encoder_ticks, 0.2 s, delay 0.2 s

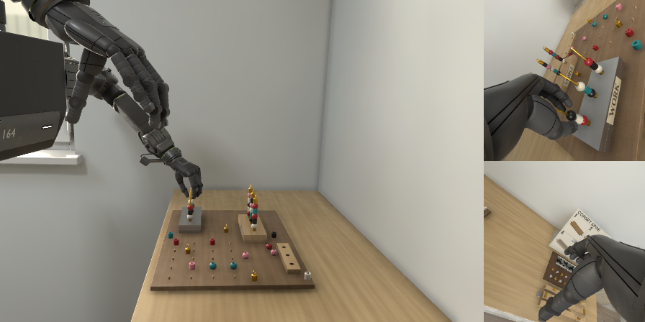R joints 142 81 -117 128 -96 79 -133, 434 -307 378, 0 0 -100, 100 0 0, 81, tips 13 -10 103, 18 89 104, 3 90 105, -11 90 102, -24 88 86. L joints 81 103 -121 124 -150 10 -152, 365 383 87, 24 6 -97, -85 49 -18, 21, tips 12 -22 105, 20 -56 106, 5 -56 106, -8 -35 52, -18 -33 48. Torso joints 813. Base. Camera 608 -710 416, -8 98 -20, 100 9 3
3659,2966,716,3499,958,2942,534,81,13,-10,103,18,89,104,3,90,105,-11,90,102,-24,88,86,2965,3219,671,3456,347,2166,318,21,12,-22,105,20,-56,106,5,-56,106,-8,-35,52,-18,-33,48,813,0,0,2048

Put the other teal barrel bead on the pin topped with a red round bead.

3659,2966,716,3499,958,2942,534,81,13,-10,103,18,89,104,3,90,105,-11,90,102,-24,88,86,2931,3225,713,3464,378,2168,295,21,12,-22,105,20,-56,106,5,-57,105,-8,-34,56,-18,-33,50,813,0,0,2048
